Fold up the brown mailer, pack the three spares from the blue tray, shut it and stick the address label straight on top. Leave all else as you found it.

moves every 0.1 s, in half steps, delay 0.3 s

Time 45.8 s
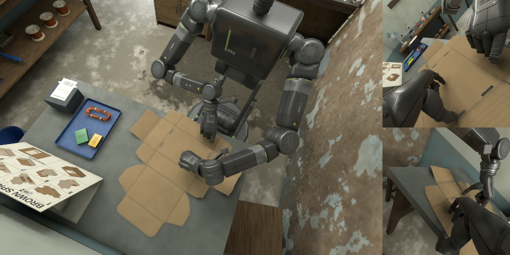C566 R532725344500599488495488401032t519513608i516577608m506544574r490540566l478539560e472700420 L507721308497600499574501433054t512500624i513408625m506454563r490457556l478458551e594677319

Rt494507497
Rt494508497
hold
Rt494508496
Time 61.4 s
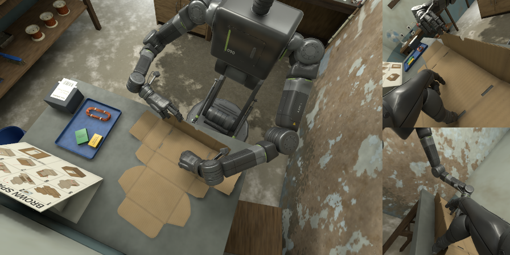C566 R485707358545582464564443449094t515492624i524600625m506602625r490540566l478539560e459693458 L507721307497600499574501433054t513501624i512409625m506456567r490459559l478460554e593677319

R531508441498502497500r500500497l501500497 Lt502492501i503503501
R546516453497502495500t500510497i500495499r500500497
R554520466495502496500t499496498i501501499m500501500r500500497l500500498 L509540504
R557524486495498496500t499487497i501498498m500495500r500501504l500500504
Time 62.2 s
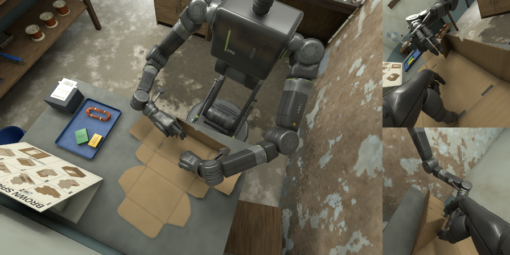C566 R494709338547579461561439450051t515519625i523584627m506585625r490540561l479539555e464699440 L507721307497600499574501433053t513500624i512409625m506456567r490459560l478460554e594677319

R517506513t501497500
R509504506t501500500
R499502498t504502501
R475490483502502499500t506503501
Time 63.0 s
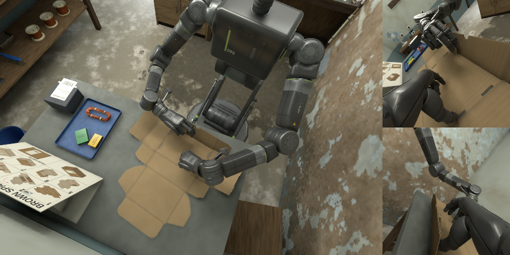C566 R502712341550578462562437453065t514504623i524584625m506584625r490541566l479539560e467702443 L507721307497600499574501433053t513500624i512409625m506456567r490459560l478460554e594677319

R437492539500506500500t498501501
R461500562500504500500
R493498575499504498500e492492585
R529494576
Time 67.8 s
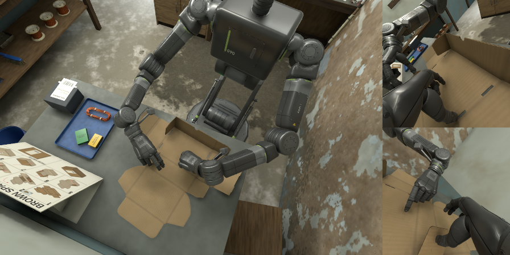C566 R472707305527589463552454428061t515508625i524584625m506584625r490541566l479539560e461686412 L507721307498600499574501433053t513501624i512409625m506456567r490459560l478460554e594677319

hold
R499504498
hold
R499502498t500499500
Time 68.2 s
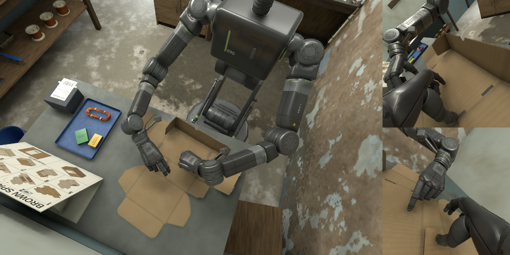C566 R477715302526590465552456427059t515510625i524584625m506584625r490541566l479539560e465688409 L507721307498600499574501433053t513501624i512409625m506456567r490459560l478460554e594677319

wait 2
Rt499498501
R497498499
R490478504504500502500t499497501
R482454509506500506500 L509534504
R473436517506498506500 L509510504
R471436530509498506500 L510482501t502488501i503507501
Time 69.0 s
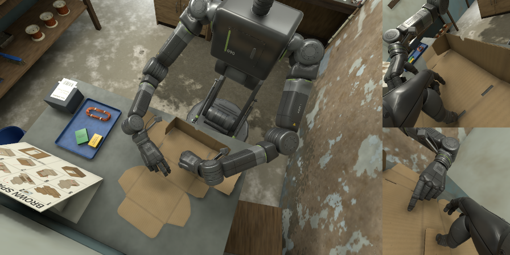C566 R477715302526590465552456427059t515510625i524584625m506584625r490541566l479539560e465688409 L507721307497600499574501433053t513500624i512409625m506456567r490459560l478460554e594677319

R496440550516498511500t500501500 L520456487t503478500i504520501
R531452568525496517500 L532436468500500500500t503469496i503530497m500500499r500500499l501500499
R554470568525484522500 L541438453504494507500t503465491i503534492m500500498r500499498l500499498
R562490554523470521500 L539452445507488512500t500505500i499498500m500501507r500501507l501501505
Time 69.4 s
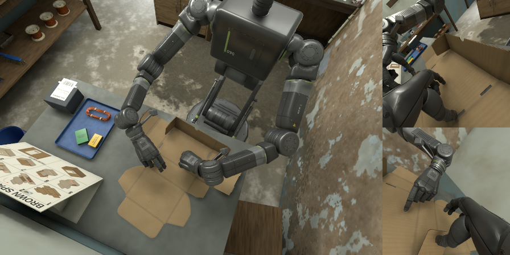C566 R472704305522592469554462425062t515508625i524584625m506584625r490541566l479539560e459683411 L508720307500600500574500432046t514494625i514411626m506456567r490459560l478460554e594677318

R541502529516474514500t500501499 L524476459506488510500t499512503i498489503m500500505r500501504l500501504
Lt498518504i498483503m500500504l500501503
L500500500m500500502r500500502l500500502
Lm500500502
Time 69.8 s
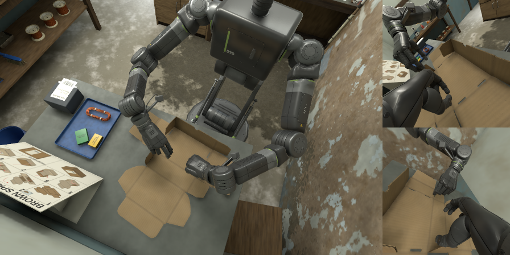C566 R480698319511598486566483427061t515508625i524584625m506584625r490541566l479539560e453677414 L514708299495600502576505435000t517463620i517442622m506457567r490459560l479460554e600672315

Li500499500m500500502
Lm500500502r500500501
R509498506502496503500 L504494495501496506500m500500501
R533502522509482511500 L510484475507484519500
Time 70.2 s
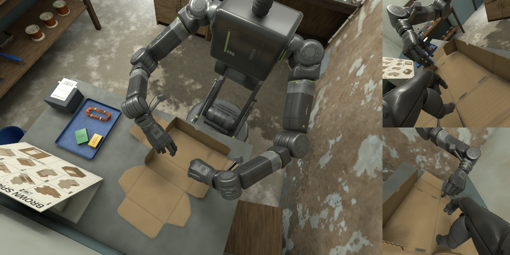C566 R482698320509599490570486430060t515509624i524584625m506584625r490541566l479539560e454677413 L515708296494600504578507437024t515480624i515426625m506457573r490460565l479461559e601672315

R553514536515470517500 L518478453512472530500
R552542534514474515500 L525486442516466537500
R535564523508484509500 L526496439516466537500
R517578516504492502500 L523502439518466536500
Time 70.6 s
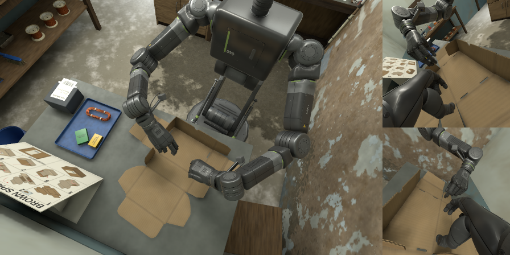C566 R484699321507600493574490433060t515509624i524584625m506584625r490541566l479539560e454676412 L515706294488599505580513441025t515481624i515425625m506457574r490460566l479461559e603673315

R505574508 L521504442519466535500
R500560504 L519510448518468533500
R502546503 L519520458515472528500
R500534504 L511536472509482518500
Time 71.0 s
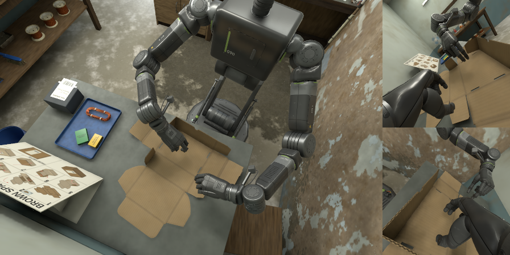C566 R491710327500600500583500444060t515509624i524584625m506584625r490541566l479539560e456679411 L519704282461592510585540464025t515481624i515425625m506457574r490460566l479461559e612679318

R499524503 L505544485
R499516503 L500528496
hold
Rt500500501
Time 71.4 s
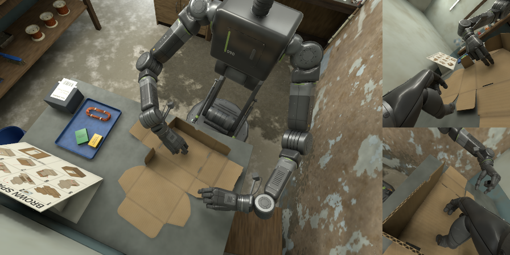C566 R492721327500600500583500444060t515509624i524584625m506584625r490541566l479539560e458684413 L522708273442581511580559486025t515481624i515425625m506457574r490460566l479461559e614686322

Ri500501500m500502501
hold
hold
Rm500503500
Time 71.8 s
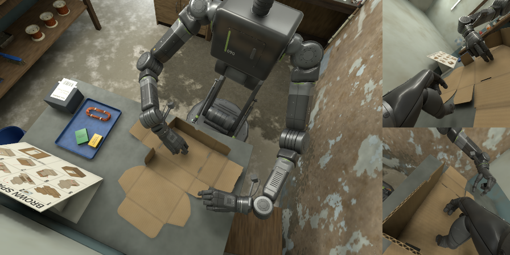C566 R492721327500600499583499444060t515509624i524584625m506583625r490541566l479539560e458684413 L522712272442581510579559486025t515481624i515425625m506457574r490460566l479461559e613686323

Rm500503501 L497500499
Ri500502500
Rm500503501
Ri499502500
Rm499504501
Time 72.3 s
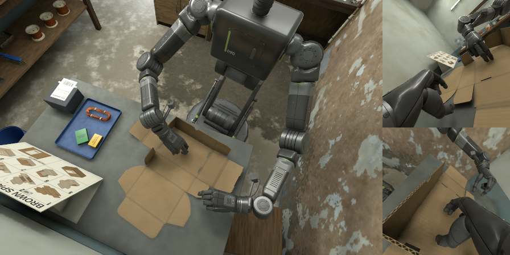C566 R492721327500600499583500444060t515509625i524584625m506584625r490541566l479539560e458684413 L522712272442581510579559486025t515481624i515425625m506457574r490460566l479461559e612686323

hold
R498520504
R498524504 L500498500
R498528504
R498530504i500501500m500504501
Rt500501500
Rm500505501
Ri501501501
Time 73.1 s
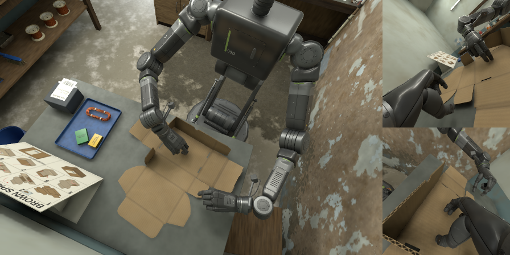C566 R492721327499600499583500444061t515509625i523585625m506584625r490541566l479539560e459684413 L522712272442581510579559486025t515481624i515425625m506457574r490460566l479461559e612686323

hold
hold
R499532506i500501500 L497520499
R499534506t499502500 L496536498
L489532502
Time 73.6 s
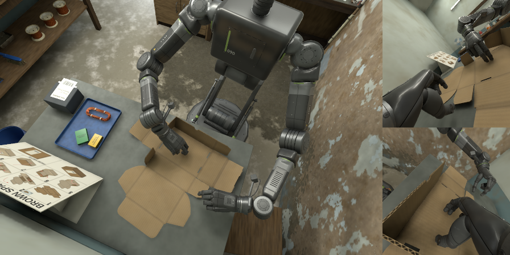C566 R492721327500600499583499444061t516508624i524585626m506585625r490541566l479539560e459684413 L522712272442581510579559486025t515481624i515425625m506457574r490460566l479461559e612686323

Rt498502500 L483512506
Rt498503500 L480502510
Ri499501500 L485500510
L489494505
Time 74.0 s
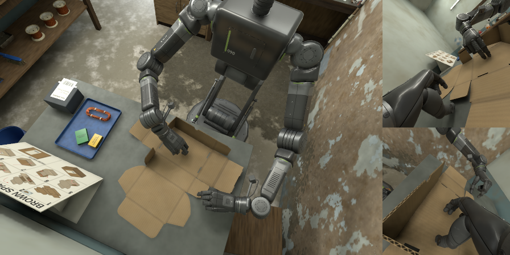C566 R492721327500600499583499444062t516508624i524584625m506585625r490541566l479539560e459684413 L522717272442581510579559486025t515481624i515425625m506457574r490460566l479461559e610687323

L490484504
Rt498504501m500503502 L489474505t502498500
L485468507t503497500e507492493
L479470511
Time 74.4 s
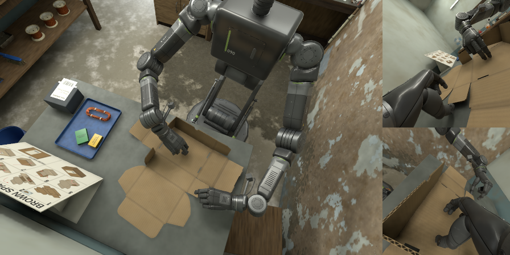C566 R492721327500600499583499444062t516508624i524584625m506585625r490541566l479539560e459684413 L519717274442581510580559486027t513482624i515425625m506457574r490460566l479461559e609688324

L472472515500500500500t504496500
Rt497505500 L462476519499500494500
L454476524498500485500t502496500
L445478529498500485500t501496500
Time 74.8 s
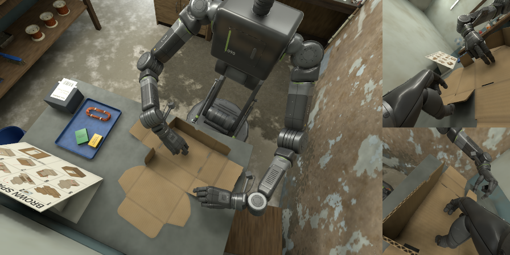C566 R492721327500600499583500444062t516508624i524584625m506585625r490541566l479539560e459684413 L517711275442581510580559486027t514483624i515425625m506457574r490460566l479461559e611687323

Rt497505500 L440482533498500489500t500497500
Rt497506500 L437496535499500491500
Rm501503501 L438510534498500489500
L445526529497500492500t499498499
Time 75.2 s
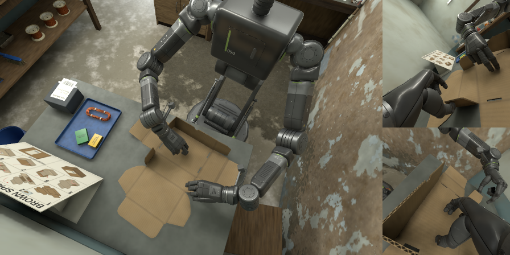C566 R492721327500600499583500444062t516508624i523585625m506585625r490541566l479539560e459684413 L508706280448585509584552485025t517480625i515425625m506457574r490460566l479461559e608685322

L456538525499500494500
Rm501502501 L468546517500500496500
L479542511500500496500t499500500
Rt496506500 L489528505
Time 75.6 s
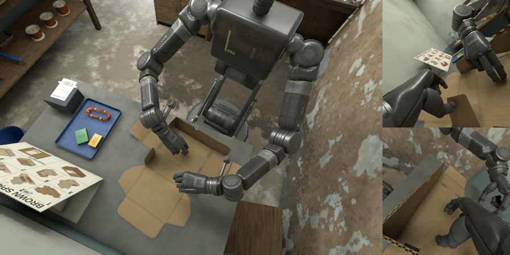C566 R492721327500600499583500444062t516509624i524585625m506586625r490541566l479539560e459684413 L497708287454588508587547484024t516480625i515425625m506457574r490460566l479461559e600684322

Rm501501501 L497508499
L506476491500500496500t500501500e512484485
Ri500499500 L515456486499500491500t500500501i500502500e515470474
L522460482498506485500t500497500i500503500
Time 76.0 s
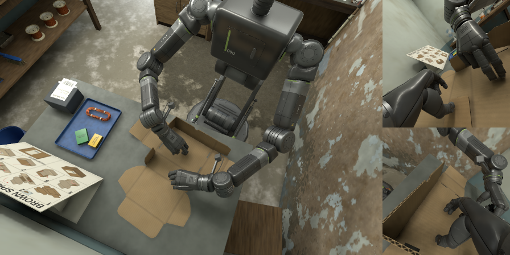C566 R492721327500600499583500444062t516509624i524585625m506586625r490541566l479539560e459684413 L492716290457590508588544484023t515479624i515425625m506457574r490460566l479461559e596686324

Rm500500501 L523478484496512482500t501490498i501510498m500500498r500500498l500500499
Rm500500502 L524490482495514477500t502481495i502517496m500500497r500500497l500500497
L524492482494514475500t500500501i499500501m500500501r500500501l500500501
L527500483492516472500t500504502i499496502r500500502
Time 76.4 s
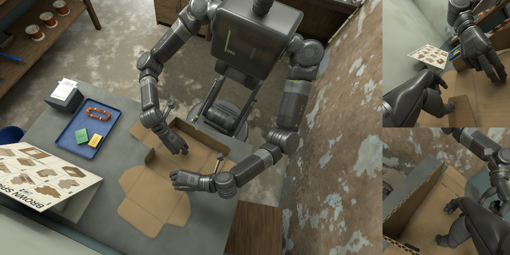C566 R492721327499600499583500444062t516509624i524585625m506586625r490541566l479539560e459684413 L495709288462592507591538482022t515479624i515427625m506457574r490460566l479461559e598681320

Rt495507500 L530508484490518469500t499509502l500500502
Ri500499501m500500502 L532512483489520467500i500498500
L529512482490518469500t500502500
Rt495508500 L518508487493512481500
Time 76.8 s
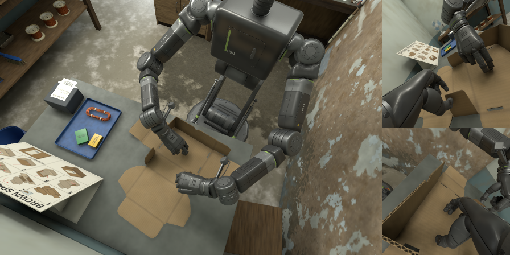C566 R492721327500600499583500444062t516508624i524585625m506585625r490541566l479539560e459684413 L501708285479598506593522471012t515472624i515432625m506457574r490460566l478461559e595673316

R497534507 L506504494497504492500
hold
Rt498506500i500501500m500498500
Rt500509499i500499499m500496499r500500498l500500498
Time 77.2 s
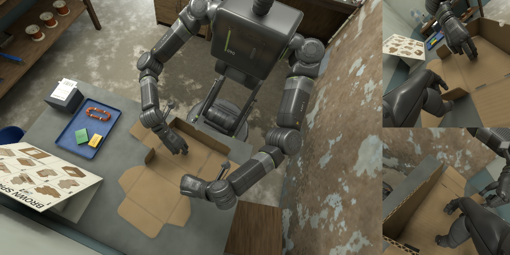C566 R492721327500600498583499444061t515508624i524584626m506585626r490541566l479539560e459684413 L508710282499600500591501459017t515475624i516431625m506457574r490460566l478461560e590666315

Rt500513499i500497499m500494498r500500497
Rm500494499l501500497
Rt500510500m500497500r500500497 L497502499
Rt500507500m500501500r500500497l501501497
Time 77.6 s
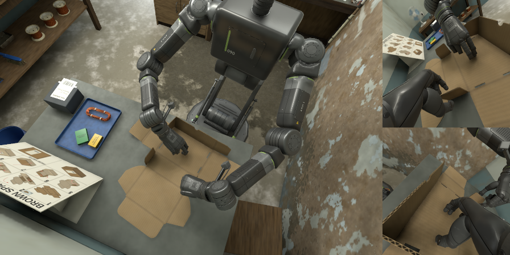C566 R492721327500600498583499444062t515508624i524585626m506585625r490541565l479539559e459684413 L508710282500600500591500459017t515476624i516431625m506457574r490460566l478461560e590666315

Rt499505500m500502500
Rt499504501i500497501m500503501r499501498l500501498
Rt499503501r499501500l499500500
Rm500502501l500500501
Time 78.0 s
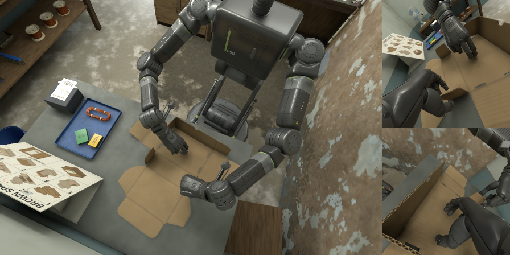C566 R492721327500600499583500444059t516509624i524586625m506580624r490541562l479539556e459684413 L508711282500600500591500459017t515476624i516431625m506457574r490460566l478461560e589666315

Rt499502500r500500502l500500502 L497500499t500495500i499504500
Ri500499500m500502500r500499503l501500502 L496500500
Rl500499502 L494500501i500504500
Lt500496500i500505500
Rr500500501l500500501
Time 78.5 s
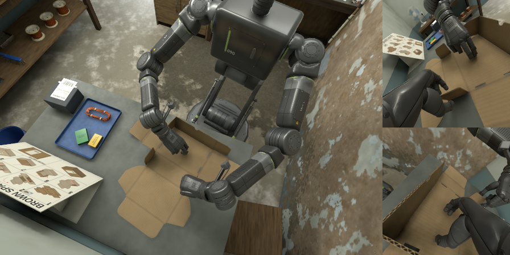C566 R492721327500600499583500444060t516508624i524585626m506582625r490541561l479540555e459684413 L508711282500600500591500459016t515475624i515431625m506457574r490460566l478461560e589666315

Rr500500501l501500501 Lt500497500i500505500
Lt500496500i501505500
Rr500500501 Li501505500
L500498500498502501500t500496500i501505500
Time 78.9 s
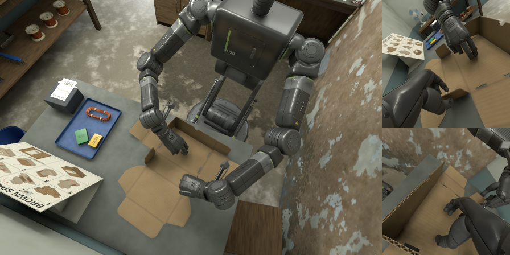C566 R492721327500600499583500444060t516508624i524585625m506582625r490540563l478539557e459684413 L507711282500600500591500459007t515469624i515437625m506457574r490460566l478461560e589666315

L502496503497502502500t499496500i500505500
L505492508492502505500t499496500i500505500
L508490514488502507500t500496500i500505500
L512486519485504510500t500495500
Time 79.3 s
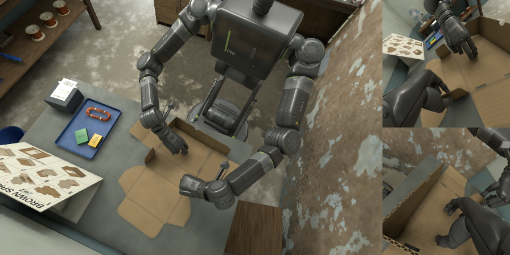C566 R492721327500600499583500444060t516508624i524585625m506582625r490540565l479539558e459684413 L507711282499600499591500459001t515465624i516443626m506457574r490460566l478461560e589666315

Rl500500501 L514486522485504510500t501495498i501506498
L516486525483506511500t502484493i503518492m500500497r500500498l501500498
L517490527480506510500t504474487i505527485r500500497
L517492532480506510500t505470485i504529483m500500497l501500497e557512500
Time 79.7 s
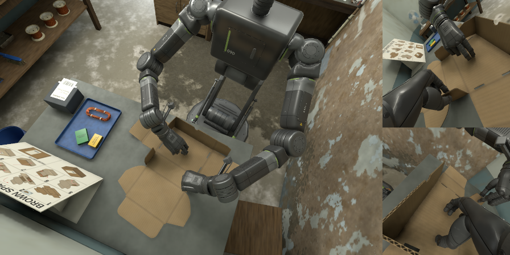C566 R492721327500600499583500444060t516508624i524585625m506582625r490540565l479539558e459684413 L509709285495599491590501457000t514462625i516446626m506457574r490460566l478461560e597670314

L518494533480506510500m500500497r500500497
L521494534481506512500t507471486i504528484m500500497r500500497l501500498
L521498534481506512500i505527485m500500497l500500498
L520502537482506509500m500500497r500500497l500500498
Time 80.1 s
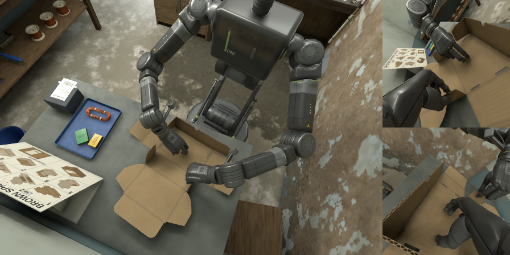C566 R492721327500600499583500444061t516508624i524585625m506582625r490540565l479539559e459684413 L512707289487597478589502454000t513460624i519449625m506457572r490460564l479461557e608673314

L519506538487504506500
L518510536492502505500t508471486m500500497r500500497l500499498
L517514532493502504500
L516518530493502504500m500500497r499499498l500499498
